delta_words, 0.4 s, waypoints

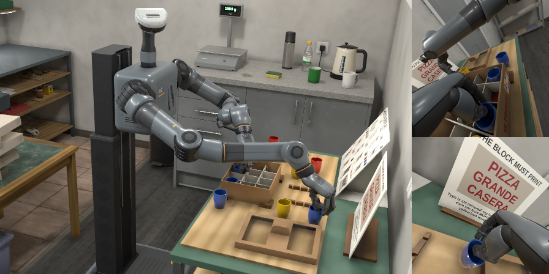R 427 805 1393, 6 100 3, 83 -3 -55, 10, tips 17 32 123, 25 59 125, 6 58 124, -13 40 67. L 180 801 1672, -3 99 -11, -31 10 94, 1, tips 17 -36 123, 24 -54 125, 6 -52 124, -13 -42 57. Base. Camera 878, 2 37 93, 100 -5 0

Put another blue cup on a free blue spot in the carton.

R down 1 close 10t500505501i500493500m500494500r500500500 L right 14 up 31 away 13 cw 3 open 24t500510500i501486499m500485500r500502509 B500500500
